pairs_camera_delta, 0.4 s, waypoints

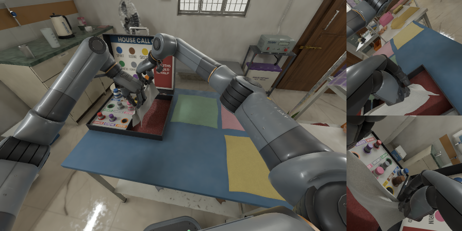R -132 -174 667, 5 50 87, -99 -11 12, 0, tips 18 42 121, 24 57 124, 6 54 122, -14 43 56. L -159 -49 546, 0 70 71, -99 -12 11, 0, tips 16 -41 122, 24 -58 124, 6 -56 123, -14 -43 56. Base. Head -11 46. Camera 521, 0 -70 -72

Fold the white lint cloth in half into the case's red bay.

R: position x=+20 y=+2 z=-3 rotation rx=-0.2 ry=+0.0 rz=+0.0 thumb thumb_x=+1 thumb_y=+7 thumb_z=-2 index index_x=+0 index_y=-4 index_z=-1 middle middle_x=+0 middle_y=-2 middle_z=-1 ring ring_x=+0 ring_y=+0 ring_z=+1 | L: position x=+20 y=+2 z=-3 grip=+1 thumb thumb_x=+2 thumb_y=-10 thumb_z=-4 index index_x=-1 index_y=+7 index_z=-3 middle middle_x=+0 middle_y=+4 middle_z=-2 ring ring_x=+0 ring_y=+0 ring_z=+0 | base forward=+0 left=+0 turn_left=+0.0
